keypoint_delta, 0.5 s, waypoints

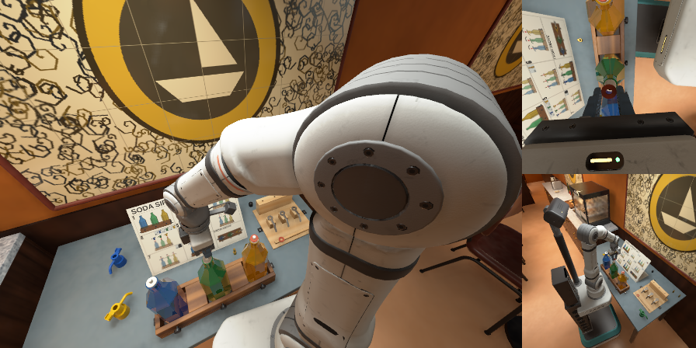R -157 520 281, 0 100 1, 43 1 -90, 26. Base. Camera 1578, 0 65 76, 100 0 0

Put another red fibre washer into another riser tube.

R494517495505500491496500508 B500500500
